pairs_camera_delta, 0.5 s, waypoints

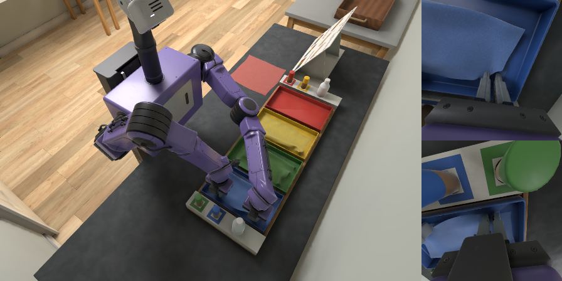R 35 209 1020, 3 56 83, -82 -46 34, 12. L 168 290 964, 2 56 83, 82 46 -34, 12. Base. Camera 1800, -3 -56 -83

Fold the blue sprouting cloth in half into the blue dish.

R: position x=-8 y=-5 z=+3 grip=+13 | L: position x=+7 y=+5 z=-2 grip=+9 | base forward=+0 left=+0 turn_left=+0.0
